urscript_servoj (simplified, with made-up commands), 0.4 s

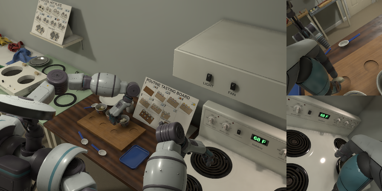R joints 109 122 -55 131 -100 92 -121, 339 -640 327, 0 0 -100, 63 -78 0, 119, tips 21 -14 152, 30 130 154, 6 130 155. L joints 124 6 -106 73 124 -109 -133, 670 -70 102, 4 10 -99, 93 -36 0, 1, tips 22 -43 153, 24 -74 155, 9 -55 85. Torso joints 453. Camera -455 -780 1248, 74 34 -58, 41 -91 -1
right: servoj([1.9086, 2.1255, -0.9614, 2.2940, -1.7514, 1.6039, -2.1065])
right: rq_move(0)
right: set_thumb([0.021, -0.014, 0.152])
right: set_index([0.030, 0.130, 0.154])
right: set_middle([0.006, 0.130, 0.155])
left: servoj([2.1585, 0.0986, -1.8425, 1.2658, 2.1650, -1.9006, -2.3204])
left: rq_move(252)
left: set_thumb([0.022, -0.043, 0.153])
left: set_index([0.024, -0.074, 0.155])
left: set_middle([0.009, -0.055, 0.085])
set_torso([0.453])

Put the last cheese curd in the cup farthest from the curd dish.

right: servoj([1.9089, 2.1265, -0.9612, 2.2939, -1.7512, 1.6041, -2.1079])
left: servoj([2.1835, 0.2193, -1.8867, 1.1876, 2.1191, -1.9600, -2.4645])
left: rq_move(255)
left: set_thumb([0.023, -0.045, 0.152])
left: set_index([0.025, -0.073, 0.154])
left: set_middle([0.009, -0.055, 0.086])
